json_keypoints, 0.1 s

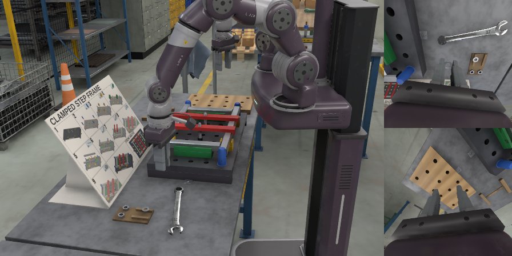R 234 -383 180, 0 -1 -100, 75 67 0, 42. L 441 285 82, 1 1 -100, 36 93 1, 19. Base. Camera 316 1304 643, 3 -91 -40, -100 -2 -3
{"right": {"points": [233.3, -382.7, 299.6, 210.6, -403.9, 179.6, 256.5, -362.9, 179.5]}, "left": {"points": [440.3, 284.1, 201.7, 448.1, 302.8, 81.8, 434.2, 266.8, 81.5]}, "base": [0.0, 0.0, 0.000]}

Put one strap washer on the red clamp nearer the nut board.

{"right": {"points": [232.9, -382.9, 299.8, 210.3, -403.9, 179.8, 256.3, -362.9, 179.8]}, "left": {"points": [420.8, 233.8, 212.9, 426.5, 246.7, 92.9, 414.2, 220.4, 93.0]}, "base": [-0.1, 0.0, 0.000]}
